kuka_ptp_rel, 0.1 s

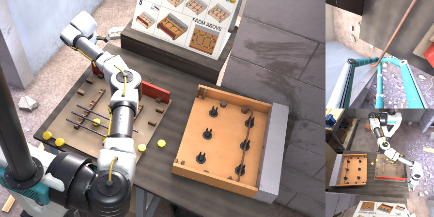R joints 89 -14 -96 51 72 -65 -98, 750 260 23, 34 19 -92, -92 24 -30, 0, tips 0 -9 199, 3 1 200, -5 4 199. Torso joints 280. Base. Camera -236 -400 1243, 55 16 -82, 37 -93 6

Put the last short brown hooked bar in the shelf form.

PTP_REL {A1 0.01, A2 1.76, A3 0.80, A4 1.77, A5 0.93, A6 -0.70, A7 -1.25}
